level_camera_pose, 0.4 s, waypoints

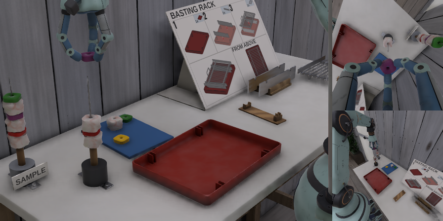R -161 328 1008, 1 100 -1, -80 1 59, 30, tips 0 -23 146, 20 12 146, -20 12 146. Base. Camera 618, -1 41 91, 100 1 0
R460582502501600499420501559030t500500500i500500500m500500500 B500500500

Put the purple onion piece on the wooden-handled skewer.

R459588496501600499419501559015t500506498i495496498m506496497
